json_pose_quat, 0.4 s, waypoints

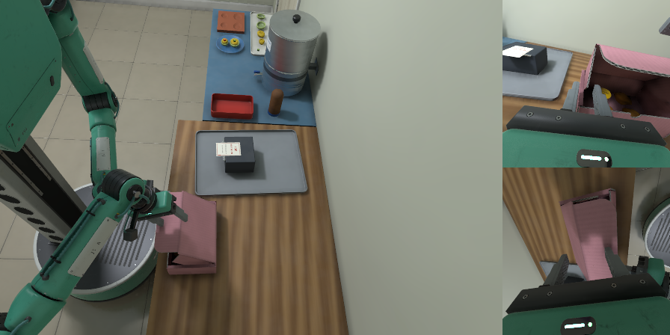R 486 -158 199, 40 8 -91, -90 -16 -41, 66. L 456 -53 102, 98 17 -15, 17 -99 0, 26. Base. Camera 673 -495 1043, 1 55 -84, 99 12 9
{"right": {"position": [0.486, -0.158, 0.199], "rotation": [0.165, -0.750, 0.627, -0.131], "gripper": 0.066}, "left": {"position": [0.456, -0.053, 0.102], "rotation": [0.054, -0.755, -0.065, -0.651], "gripper": 0.026}, "base": [0.000, 0.000, 0.000]}

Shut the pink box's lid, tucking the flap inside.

{"right": {"rotation": [0.166, -0.750, 0.627, -0.132]}, "left": {"position": [0.457, -0.020, 0.132], "rotation": [-0.013, -0.834, -0.074, -0.546], "gripper": 0.001}}
